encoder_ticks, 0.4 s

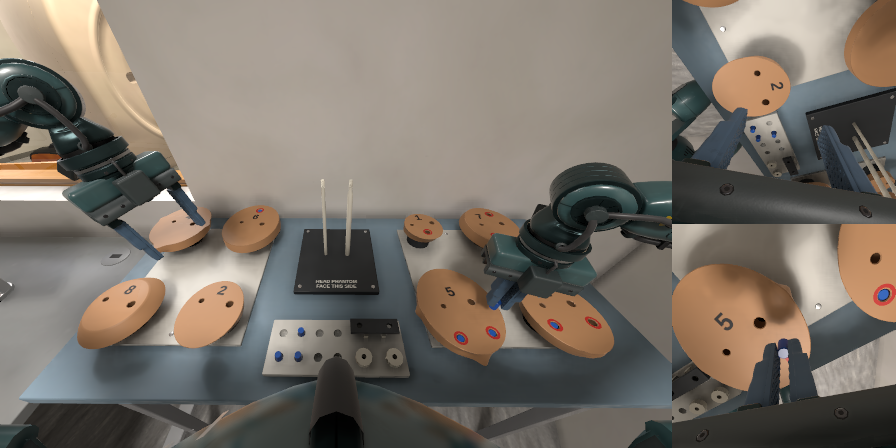R joints 121 73 -119 133 -82 85 -103, 324 -279 113, 0 1 -100, -34 -94 -1, 10. L joints 115 70 -98 114 -65 90 -74, 386 263 206, 0 -26 -97, 86 -49 13, 70. Torso joints 329. Base. Head 0 40. Camera 114 0 459, 76 0 -64, 0 -100 0
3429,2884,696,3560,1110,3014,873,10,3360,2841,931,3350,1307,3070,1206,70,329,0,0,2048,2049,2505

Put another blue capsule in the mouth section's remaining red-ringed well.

3437,3082,723,3494,1059,3127,641,0,3360,2840,930,3350,1306,3070,1206,70,329,0,0,2048,2048,2504
